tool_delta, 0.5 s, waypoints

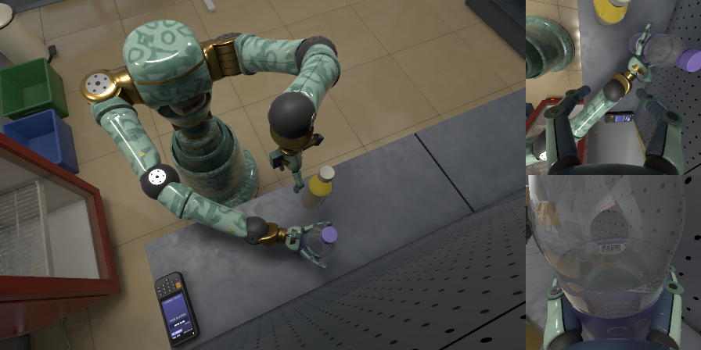R 147 642 88, 98 3 -18, -18 1 -98, 83, tips 0 -50 96, 0 50 97. L 50 490 195, 6 99 -16, 45 -17 -88, 46, tips 0 29 97, 0 -28 97. Camera 750, 0 92 38, 100 0 0

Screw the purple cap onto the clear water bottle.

R502502425500500499500t500500500i500499500 L500500500t500500500i500500500
